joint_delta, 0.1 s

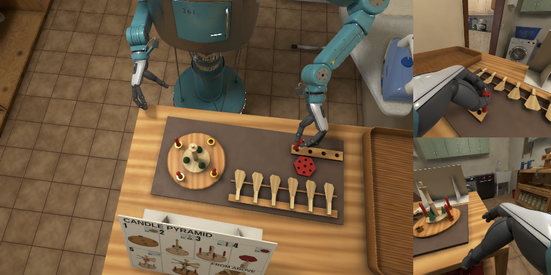R joints -28 0 -3 144 6 -48 52, 367 -168 86, 46 59 -66, 81 -58 4, 96, tips 15 -12 123, 21 106 124, 4 106 125. L joints 31 75 -47 118 12 -47 133, 529 359 118, 54 -46 -71, -65 -76 0, 7, tips 15 -36 124, 24 -56 125, 6 -59 125. Torso joints 303. Base. Camera 852 85 1034, -33 -5 -94, -7 100 -3

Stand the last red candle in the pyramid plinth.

L522446497540500431465493t501488496i498505498m500505498
